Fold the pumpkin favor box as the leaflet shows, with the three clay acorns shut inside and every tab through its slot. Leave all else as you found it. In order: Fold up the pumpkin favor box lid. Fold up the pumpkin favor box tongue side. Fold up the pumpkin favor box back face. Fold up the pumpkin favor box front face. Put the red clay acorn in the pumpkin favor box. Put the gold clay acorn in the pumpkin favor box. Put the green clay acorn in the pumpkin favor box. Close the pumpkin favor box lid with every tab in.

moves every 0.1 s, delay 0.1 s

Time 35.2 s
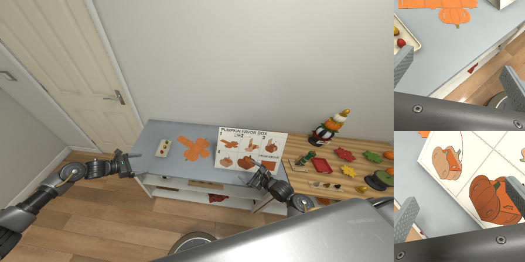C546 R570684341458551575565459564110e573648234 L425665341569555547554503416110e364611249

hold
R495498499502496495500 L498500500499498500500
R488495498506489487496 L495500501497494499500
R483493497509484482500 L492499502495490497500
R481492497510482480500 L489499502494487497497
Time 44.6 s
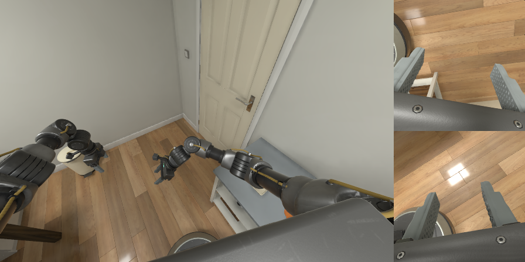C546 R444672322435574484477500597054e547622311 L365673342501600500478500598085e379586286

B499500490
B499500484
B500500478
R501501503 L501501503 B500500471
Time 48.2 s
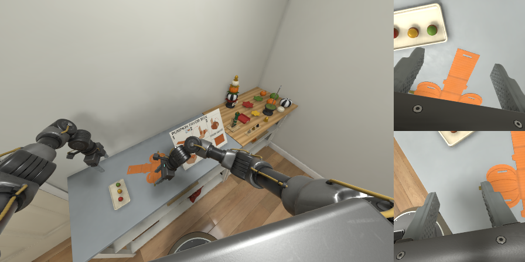C546 R444671322435574485477500597054e547622312 L365673343500600500478500598085e379586288

L499500499 B500500476
B500500483
L499500498 B500500489
R499500499
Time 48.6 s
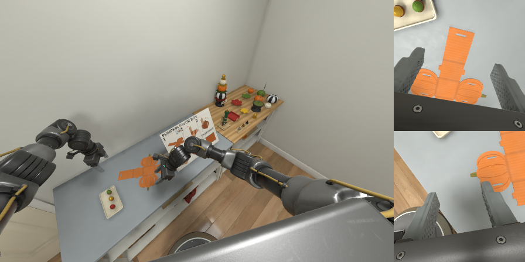C546 R444671322435574485477500597054e547622312 L365673343500600500478500598085e379586288

hold
hold
hold
hold
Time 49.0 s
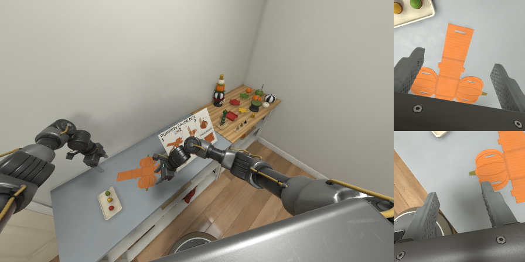C546 R444671322435574485477500597054e547622312 L365673343500600500478500598085e379587287

hold
R500501500 L500501500
R500505500e500506500 L500505500e500506500
R500512499e500513500 L500512500e499513500
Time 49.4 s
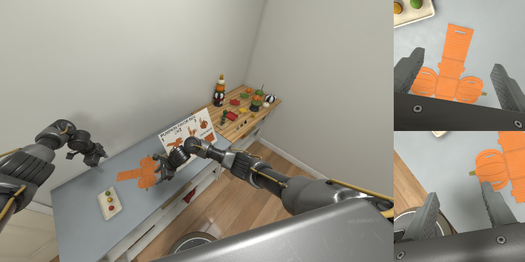C546 R444672322435574485477500597054e547623312 L365673343500600500478500598085e379587288

R500519500e500519500 L500519500e499519500
R500524501e500522500 L500524500e501522501
R500528500e500524498 L500528500e504524502
R500525500e500522499 L500525500e503523501
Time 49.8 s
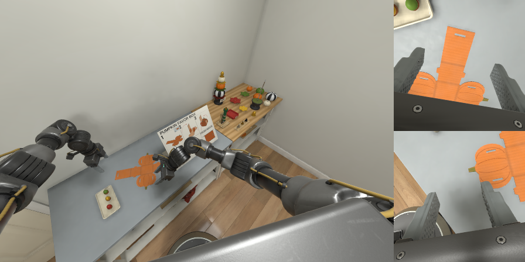C546 R444672322435575485477500597054e547624312 L365674343500600500478500598085e380588288

R500521500e500521500 L501521500e501521500
R501520500e500521500 L500520500e499521500
R501520499e501521500 L500520500e499521500
R500520500e500521500 L500520500e499521500
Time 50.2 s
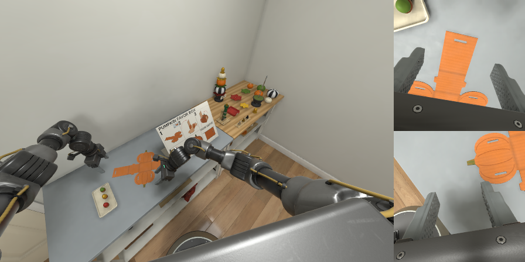C546 R444673322435574485477500597054e547624312 L365675343500600500478500598085e380588288

R500521500e500521500 L500521500e500521500
R500521500e500521500 L500521500e500521500
R500520500e500521500 L500520500e500521500
R500520500e500521500 L500520500e500521500
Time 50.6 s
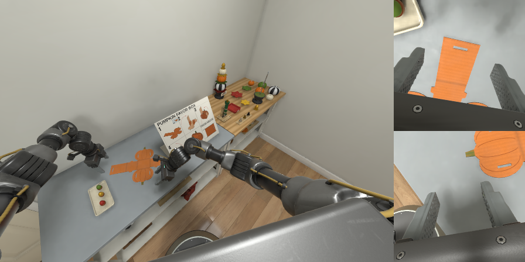C546 R444673322435574485477500597054e547624312 L365675343500600500478500598085e380588288

R500519500e500521501 L500519500e499520499
R500515500e500520502 L500515500e496520498
R500509500e500513502 L500508500e497513498
hold
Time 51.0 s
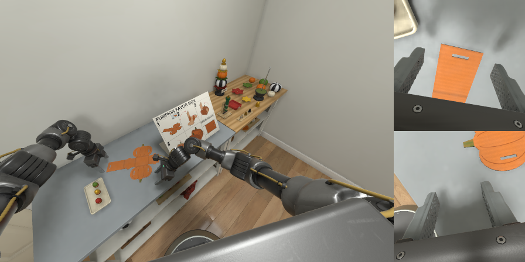C546 R444672322435574485477500597054e547622312 L365673343500600500478500598085e379587287

hold
hold
hold
L500501500
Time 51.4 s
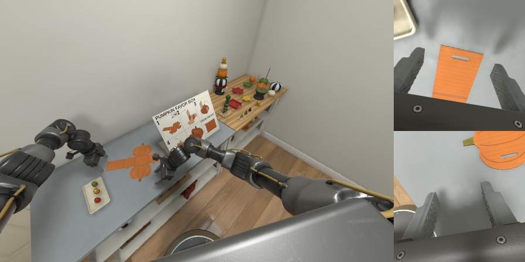C546 R444671322435574485477500597054e547622312 L365673343500600500478500598085e379587288

R500500500 L500506501500500500497
L502516503
L502522504500501500497
L501519504500501501500
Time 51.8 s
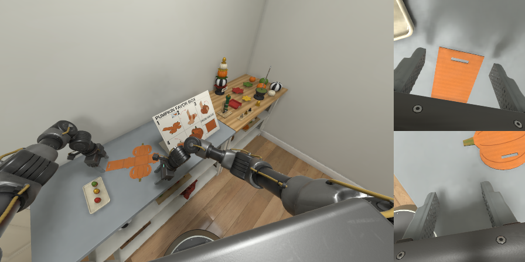C546 R444671322435575485477500597054e547622313 L365677344501600500478500598079e385587292

L500514502e514502508
L500508500e502503500
Le499502499
L499504499500500500497
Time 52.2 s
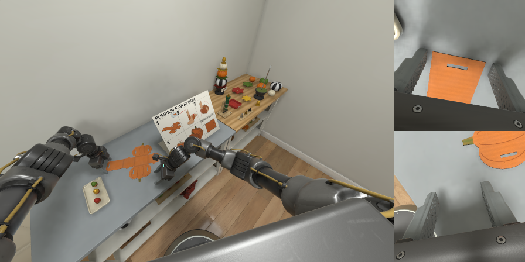C546 R444672322435574485477500597054e546622312 L365682345500600500479500598079e389587294

hold
L499504500500500500497
hold
L499504500500500500497
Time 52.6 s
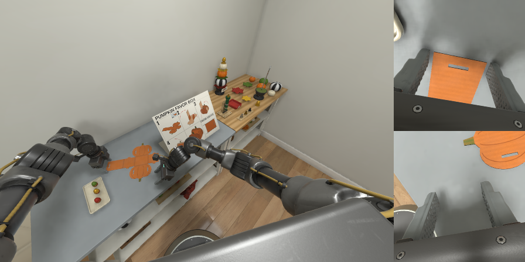C546 R444672322435574485477500597054e546622312 L365682345500600500479500598073e389587295

hold
L500504500500500500497
hold
L500504499500500500497
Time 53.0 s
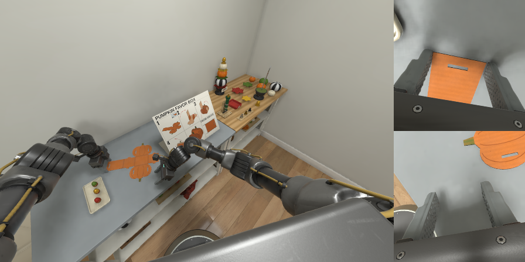C546 R444672322435574485477500597054e546622313 L365682345500600500479500598067e389587295

hold
L500504499500500500497
hold
hold
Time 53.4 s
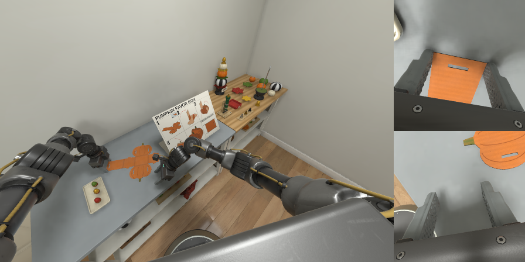C546 R444672322435574485477500597054e546622313 L365681345500600500479500598065e389587294

L499504500500500500508
hold
hold
hold
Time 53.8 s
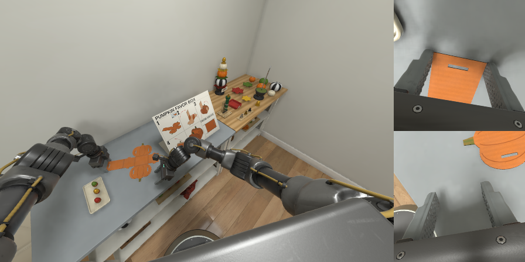C546 R444671322435574485477500597054e546622313 L365682345500600500479500598065e389587295

hold
L500502500
R499502500 L500501500500502500500e501500501
R500503500 L500501501500505500500e502499502
R500503500 L501501502500507500500e502499502
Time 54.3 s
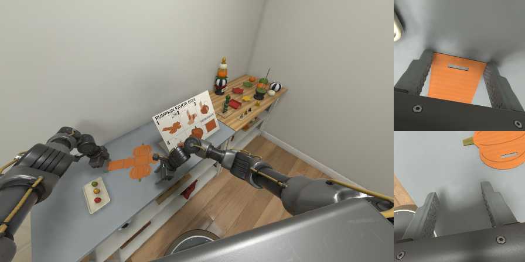C546 R444672322435574485477500597054e547622312 L365681345500600500481500598065e390587295

R500503501 L503501502500510500500
R499503501 L506501503500513500500e503501501
R500503500 L506501502500515500500e503501501
R500503500 L509501503500516500500e502503500
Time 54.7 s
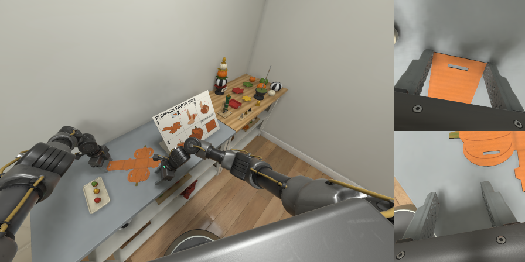C546 R444673322435574485477500597054e547623312 L367681345500600500497500600065e391587295

R501503501 L511501504500516500500e500505498
R500503501 L511500503500515500500e502503500
R500504500 L512500502500515500500e501502500
R500504499 L514500502500516500500e496503497
